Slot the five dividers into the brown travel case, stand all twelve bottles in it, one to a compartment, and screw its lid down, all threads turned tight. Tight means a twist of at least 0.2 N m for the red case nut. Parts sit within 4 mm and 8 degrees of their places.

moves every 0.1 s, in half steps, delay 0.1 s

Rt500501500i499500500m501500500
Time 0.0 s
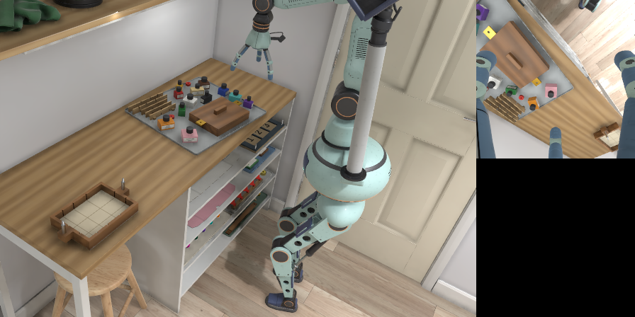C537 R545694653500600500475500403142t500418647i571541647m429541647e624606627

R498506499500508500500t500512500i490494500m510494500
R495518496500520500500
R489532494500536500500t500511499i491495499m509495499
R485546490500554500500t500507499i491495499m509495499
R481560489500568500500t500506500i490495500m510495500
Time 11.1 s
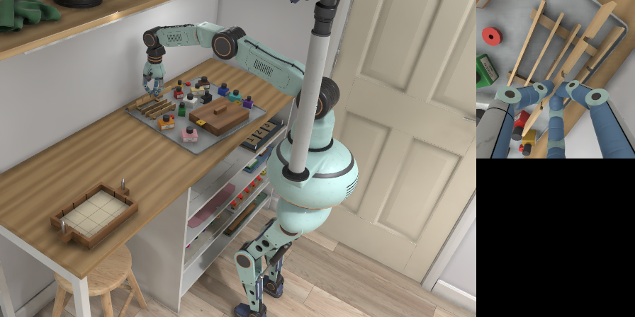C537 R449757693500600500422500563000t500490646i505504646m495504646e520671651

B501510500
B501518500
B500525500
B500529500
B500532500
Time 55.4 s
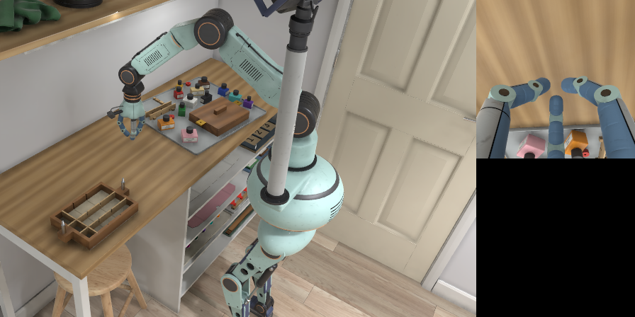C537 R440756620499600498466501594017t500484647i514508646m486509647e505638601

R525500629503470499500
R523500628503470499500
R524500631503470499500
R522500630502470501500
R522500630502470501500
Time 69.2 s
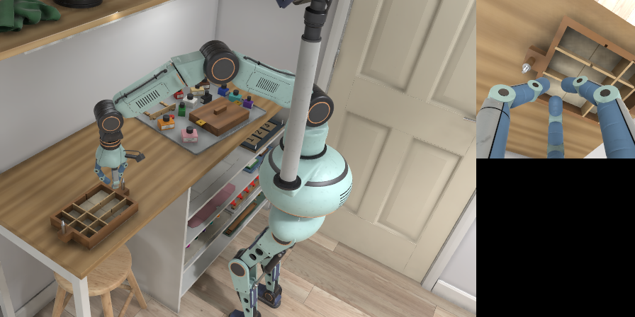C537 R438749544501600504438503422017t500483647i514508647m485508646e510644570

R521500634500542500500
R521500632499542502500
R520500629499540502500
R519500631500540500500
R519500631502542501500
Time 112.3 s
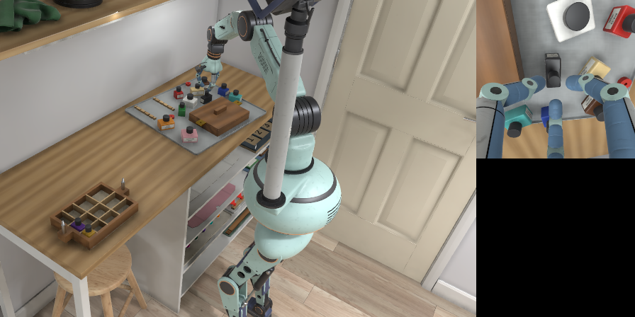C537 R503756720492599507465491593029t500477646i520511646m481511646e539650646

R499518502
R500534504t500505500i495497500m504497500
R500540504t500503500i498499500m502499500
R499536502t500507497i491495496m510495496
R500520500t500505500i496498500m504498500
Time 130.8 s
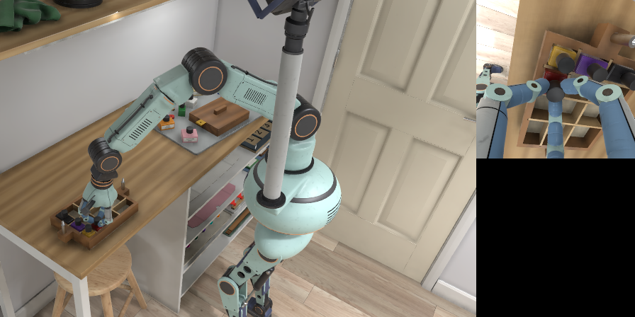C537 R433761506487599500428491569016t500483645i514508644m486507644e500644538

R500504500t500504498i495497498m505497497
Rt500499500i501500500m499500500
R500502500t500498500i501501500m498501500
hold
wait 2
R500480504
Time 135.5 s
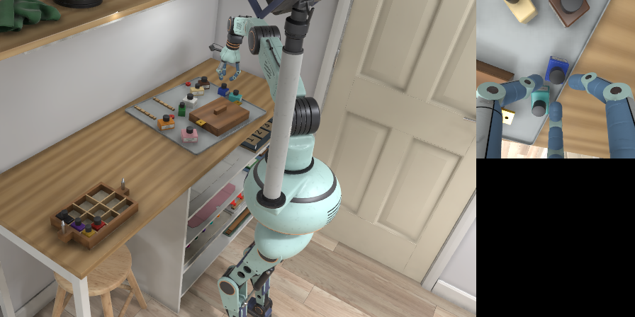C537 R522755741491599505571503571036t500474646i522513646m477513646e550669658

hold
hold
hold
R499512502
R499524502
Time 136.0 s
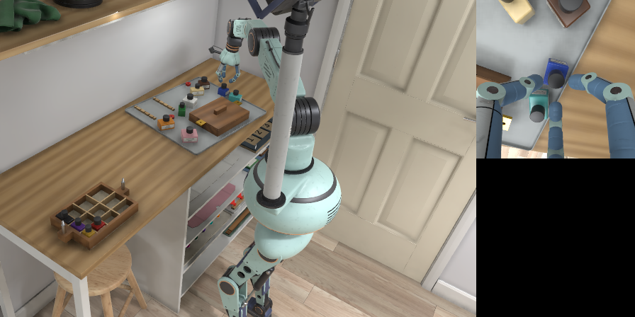C537 R522757742491599505570503571036t500474646i522513646m477513646e550669658

R499530502
R500530500t500505500i495497500m505497500
R500526500t500502500i498499500m502499500
R500520500t500508497i490494496m510494496
R500512500t500505500i496497500m504498500
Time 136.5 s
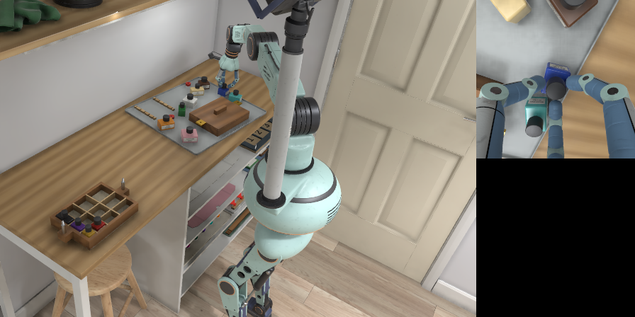C537 R522764742491599505570503571028t500478646i519511646m480511646e550674659

Rt500503501
Rt500499500i499500500m500500501
Rt500506496i490494494m510494494
Rt500514492i481489488m519489488
Rt500516492i480489487m521488487
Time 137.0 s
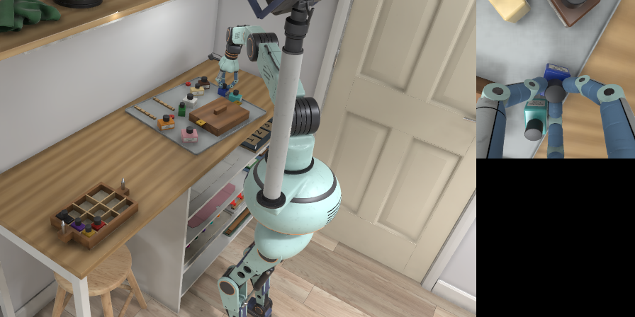C537 R522764742491599505570503571020t500481645i515508645m484509645e550674659

R500496500
R500478500
R500454500i481490489
R498428495500498500500
R493410485500494500500
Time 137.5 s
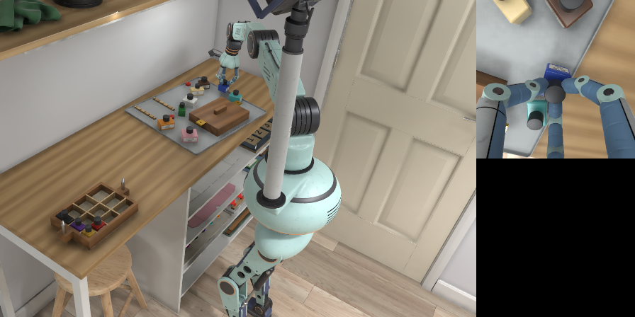C537 R522755741491599505570503571019t500482645i515508644m484509645e550668657

R484412462501486498500
R475424442501478496500
R464448420501470496500
R456468400500462496500
R452486388500456496500
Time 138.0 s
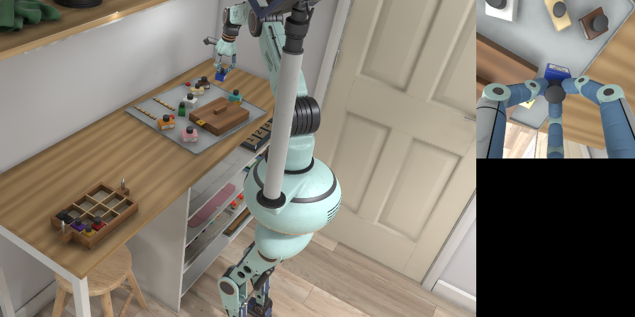C537 R514737724492600505551500586019t500482645i515508644m484509645e546641645

R448494382500454494500
R449500380500454494500
R447500378500452496500
R447500380500454496500
R447500380500454496500
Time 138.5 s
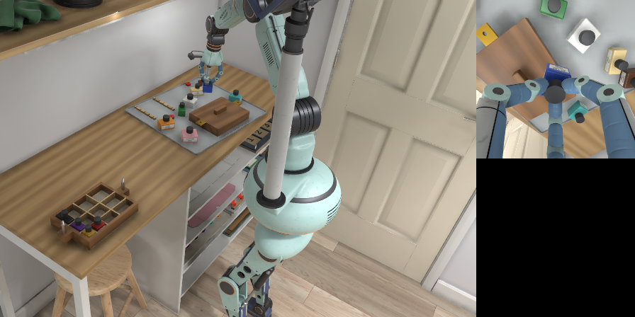C537 R500737690495600504509496600019t500482645i515508644m484509645e539624626

R447502380500454496500
R447502380499452497500
R448500382497454497500
R448500382498454495500
R447500380498452495500
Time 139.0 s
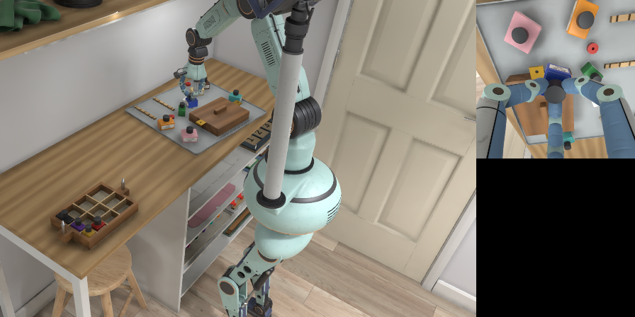C537 R486737657497600503465497594019t500482645i515508644m484509645e534616610

R447500380499454497500
R447500378497454497500
R449500380497454497500
R446500382496454499500
R447500380496454499500
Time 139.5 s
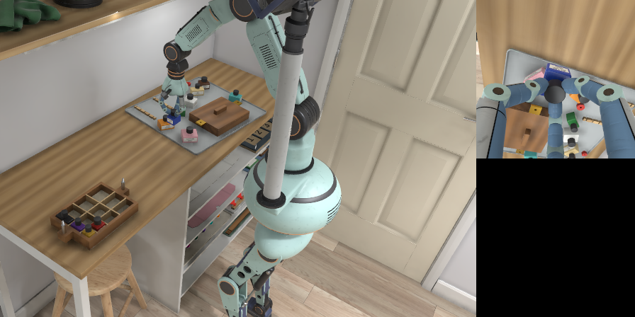C537 R470737620500600501425499566019t500482645i514508644m484509645e528613595

R447500380497454497500
R445500379497452497500
R445500379496452499500
R447502380496454499500
R447500380496454499500
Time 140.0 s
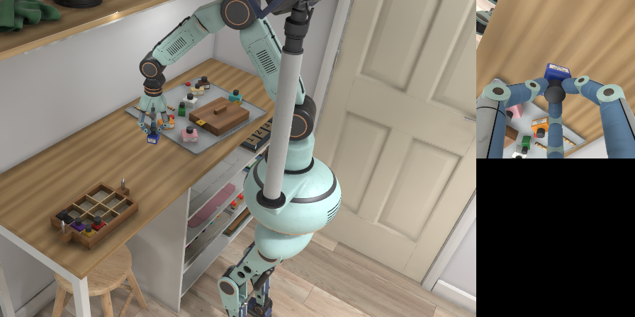C537 R458737590502600500405502530019t500482645i514508644m484509645e520615581

R447500380494454498500
R446500382494454498500
R445500379496452499500
R446500377496452499500
R447500378494454500500
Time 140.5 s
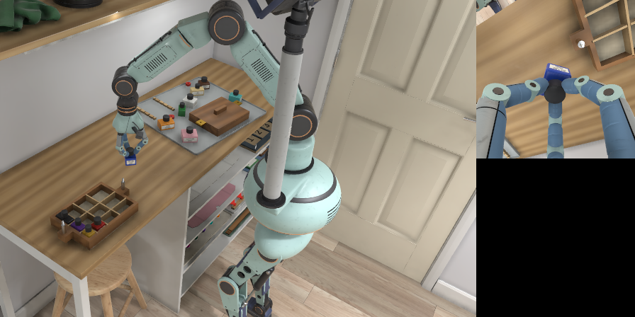C537 R443737557505600499401505486019t500482645i514509644m484509645e510623567

R447502380494454500500
R448502382494454500500
R452504388494456500500
R456506400496462500500
R463516416496468500500
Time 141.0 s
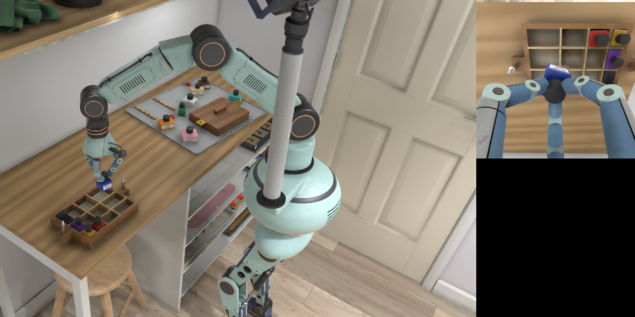C537 R430738526507600497415504447019t500482645i514509644m484509645e500637551

R469526429496472500500
R475542446497478501500i482489490
R481554459497484501500
R488552474
R495540490497496501500
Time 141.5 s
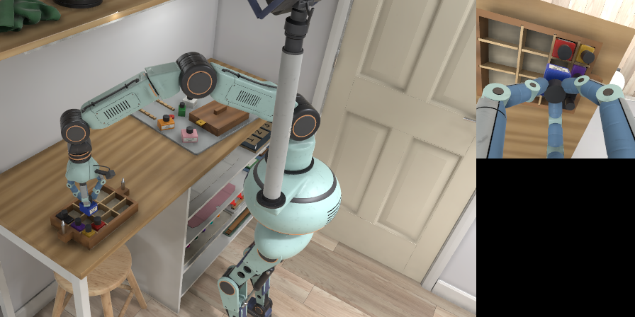C537 R424750512508600496427503432019t500482645i515508645m484509645e494652543

R498522499
R499508502500500500500
hold
hold
hold
R500504500
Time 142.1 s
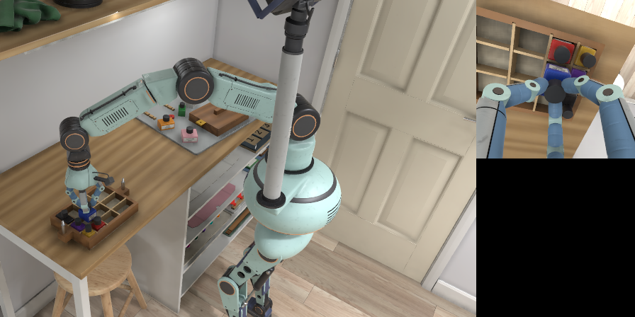C537 R424753511508600496428503431019t500482645i515508645m484509645e493654543

R498508499503500497500
R496510499
R498510499
R500510500
R500510500
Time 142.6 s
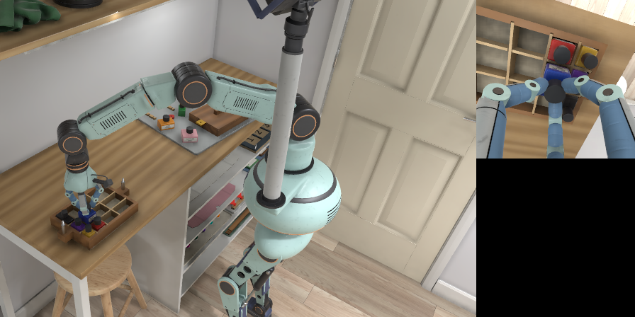C537 R423755511509600497428505431019t500482645i515508645m484509645e492657542

R500510500
R500512500
R500512500
R500510500
R500510500
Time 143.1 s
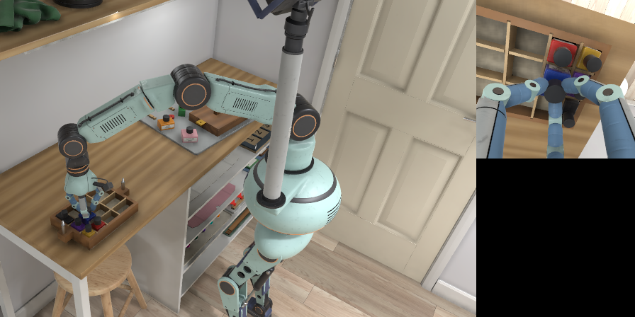C537 R423758511509600497428505431019t500482645i515508645m484509645e491659542

R500512500
R499510502
R499508502
R500508500
R501510498t500513494i483490490m518490490
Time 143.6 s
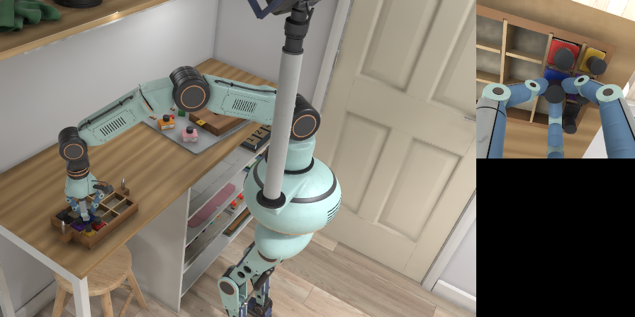C537 R423761511509600497428505431019t500482645i515508645m484509645e491661542

Rt500506497i492495496m508495496
R500500500t500499500i500501500m499500500
Rt500498500i502502500m498501500
Rt500498500
Rm499501500
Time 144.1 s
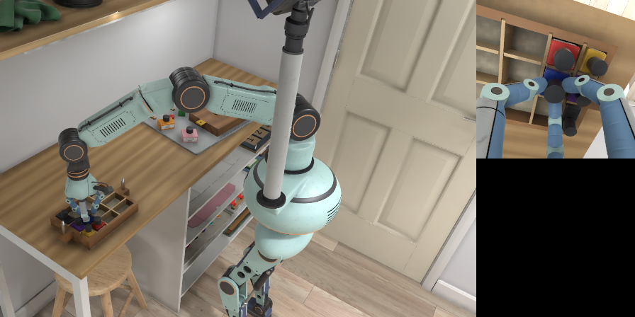C537 R423761511509600497428505431024t500479645i516510645m482509645e491661542

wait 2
R502496501i502501500
R503480503t500499501i504502501m498501501
R507462511500502500500t500497501i505502501m497502501
R518450537500508500500i504502501
R531448561500512500500t500497501m497502501
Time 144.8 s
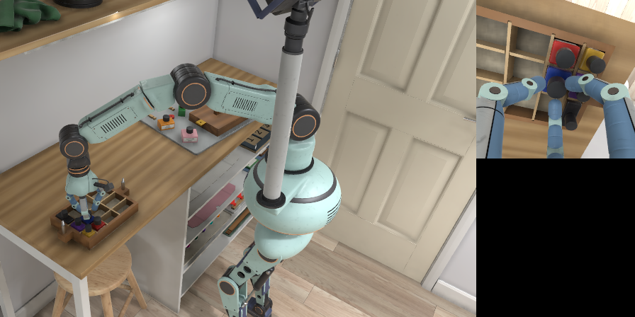C537 R425756513509600497427505432030t500477646i520512646m480511646e493653544

R542460582502516501500i502501501
R551478598503520499500
R556490608503524499500t500499500m499501500
R558496613503524499500
R560500614504524500500
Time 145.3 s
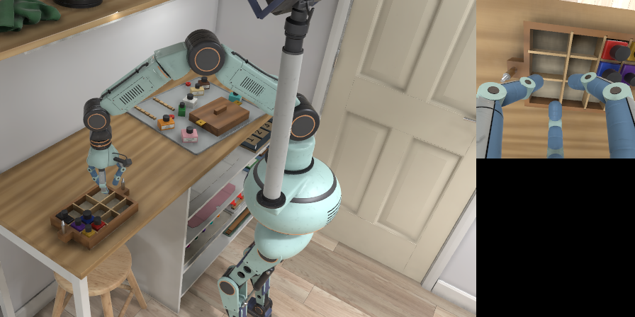C537 R437748539508600497415505447036t500474647i523513647m477513646e502633559

R561500617504524500500
R561500617503524499500
R559500616503524499500
R559500616504524500500
R561500617504526500500
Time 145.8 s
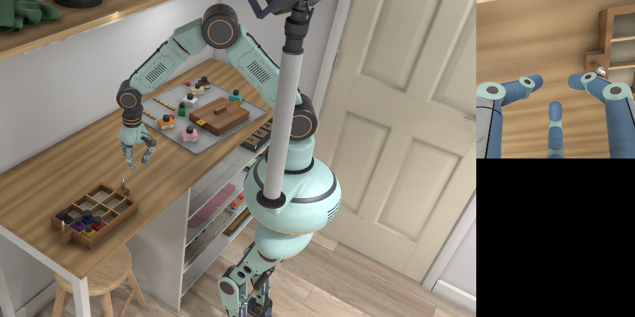C537 R454748571507600497405505468036t500474647i523513647m477513646e511622575

R560502614503524499500
R560502614503524499500
R559500616504524501500
R559500616504524501500
R559500616504524500500
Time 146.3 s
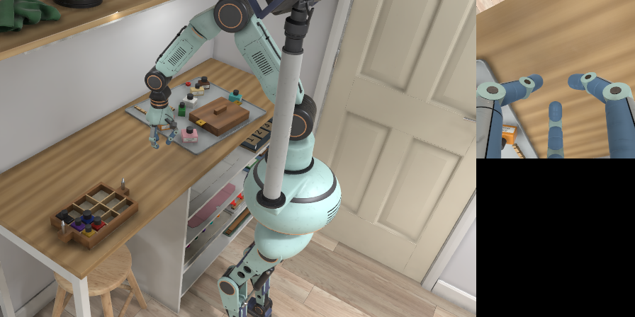C537 R471749603505600497400504491036t500474647i523513647m477513646e520617591

R559500616504524500500
R559500616503526499500
R561500617503526499500
R560500619504524500500
R560500619504524501500
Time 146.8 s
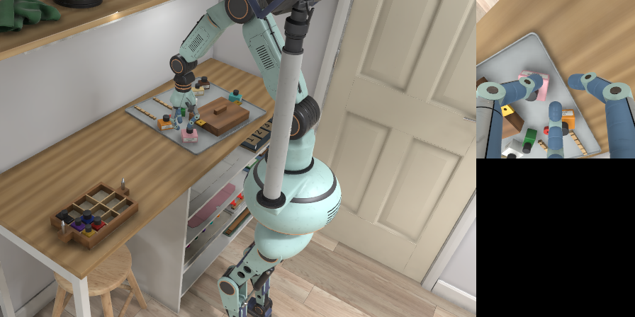C537 R487749635504600498401504516036t500474647i523513647m477513646e529617606

R559500616502524501500
R559500616503524499500
R559500616504524500500
R559500616504526501500
R559500616502526501500
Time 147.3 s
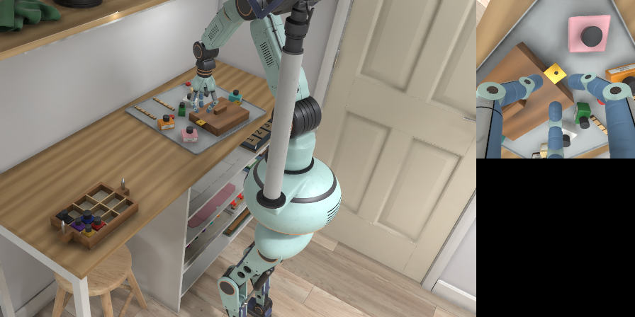C537 R504749666502600498408503538036t500474647i523513647m477513646e537622622

R560500619503524499500
R559500616503524499500
R559500616502524501500
R559502616504524501500
R561502617504526501500
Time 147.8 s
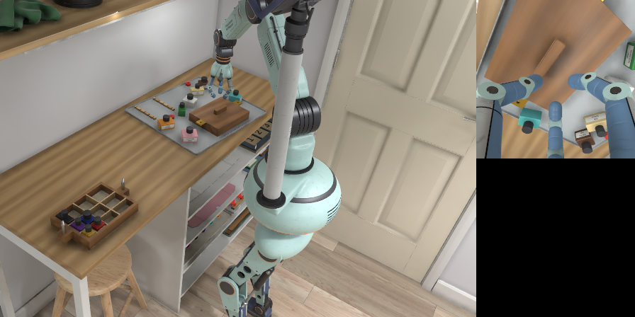C537 R520748698501600498419502559036t500474647i523513647m477513646e546633638

R560500614502524501500
R554502606502522501500
R544512587502520501500
R533524566502514501500
R518534537503508499500
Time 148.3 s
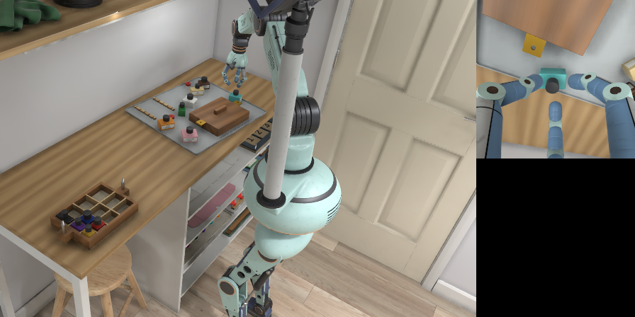C537 R534750726500600498433501574036t500474647i523513647m477513646e553651652

R508536514
R499522502
hold
hold
R500500500
